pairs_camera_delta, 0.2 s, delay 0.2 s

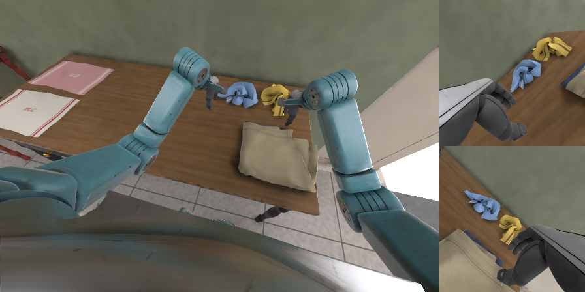R 251 -108 539, 0 53 85, 24 -83 51, 44, tips 15 17 124, 21 76 125, 4 77 126. L -29 -175 582, 0 53 85, -24 82 -51, 45, tips 15 -17 124, 21 -77 125, 4 -77 125. Base. Head 15 58. Camera 1364, 0 -53 -85

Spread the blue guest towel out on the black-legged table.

R: position x=+0 y=+0 z=+0 grip=-1 thumb thumb_x=+0 thumb_y=+0 thumb_z=+0 index index_x=+0 index_y=+0 index_z=+0 middle middle_x=+0 middle_y=+0 middle_z=+0 | L: position x=+0 y=+0 z=+0 grip=-1 thumb thumb_x=+0 thumb_y=+1 thumb_z=+0 index index_x=+0 index_y=+0 index_z=+0 middle middle_x=+0 middle_y=+0 middle_z=+0 | base forward=+50 left=+101 turn_left=+0.2
